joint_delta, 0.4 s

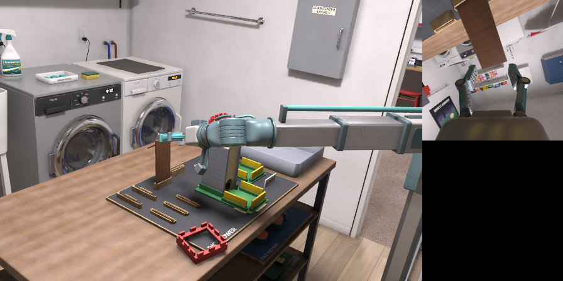R joints 43 89 161 164 -62 -54 -87, 611 -743 176, -6 -92 -39, 93 -19 30, 63. Torso joints 643. Base. Camera 1447 -46 609, -77 -52 -36, -59 80 10

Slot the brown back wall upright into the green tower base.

R528571539539783296538492 B500500500
